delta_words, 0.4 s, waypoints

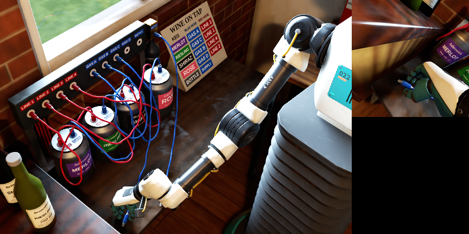R -164 1172 660, -3 100 -9, -96 -1 26, 22, tips 15 28 124, 21 65 125, 4 65 125, -12 66 122, -28 67 109. Base. Camera 1187, 1 72 69, 100 -1 0

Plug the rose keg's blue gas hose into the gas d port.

R right 1 down 4 tipaway 0 close 9t500505500i500495500m500496501r500495500l500495500 B500500500
